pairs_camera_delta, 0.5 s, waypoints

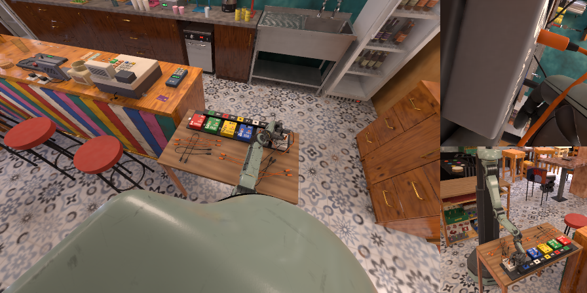R 408 -89 959, 94 15 32, -6 -83 56, 14, tips 22 33 129, 23 80 130, 8 52 89, -13 49 80. Base. Head 38 57. Camera 817, 0 -55 -83

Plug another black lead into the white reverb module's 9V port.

position x=-11 y=-6 z=-11 rotation rx=+0.0 ry=+0.1 rz=+0.0 grip=-11 thumb thumb_x=+1 thumb_y=+11 thumb_z=-4 index index_x=+2 index_y=-11 index_z=-4 middle middle_x=+0 middle_y=+0 middle_z=-3 ring ring_x=+0 ring_y=+0 ring_z=-3 | base forward=+0 left=+0 turn_left=+0.0 | head pan=-0.1 tilt=+0.0
